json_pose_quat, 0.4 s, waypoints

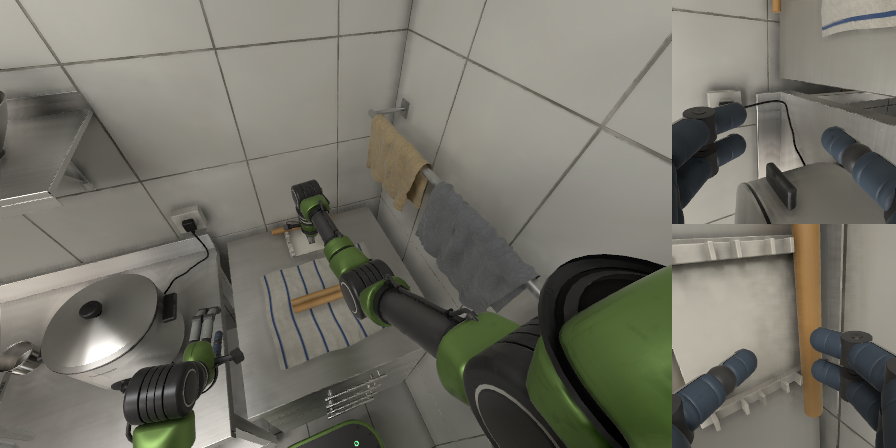R 763 -150 353, 57 0 -82, 82 0 57, 35, tips 0 -27 146, 12 25 147, -12 25 147. L 437 152 483, 88 -15 -46, -45 8 -89, 49, tips 0 34 145, 12 -33 147, -12 -33 147. Base. Head -20 48. Camera 108 -26 1111, 63 -23 -75, -34 -94 0
{"right": {"position": [0.763, -0.150, 0.353], "rotation": [0.210, 0.676, 0.675, 0.210], "gripper": 0.035, "thumb": [0.000, -0.027, 0.146], "index": [0.012, 0.025, 0.147], "middle": [-0.012, 0.025, 0.147]}, "left": {"position": [0.437, 0.152, 0.483], "rotation": [0.335, -0.549, 0.654, -0.399], "gripper": 0.049, "thumb": [0.000, 0.034, 0.145], "index": [0.012, -0.033, 0.147], "middle": [-0.012, -0.033, 0.147]}, "base": [0.000, 0.000, 0.000], "head": [-0.347, 0.838]}

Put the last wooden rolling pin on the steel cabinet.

{"right": {"position": [0.775, -0.150, 0.354], "rotation": [0.209, 0.676, 0.675, 0.208], "index": [0.012, 0.026, 0.147]}, "left": {"gripper": 0.050}, "base": [-0.001, 0.000, 0.000]}
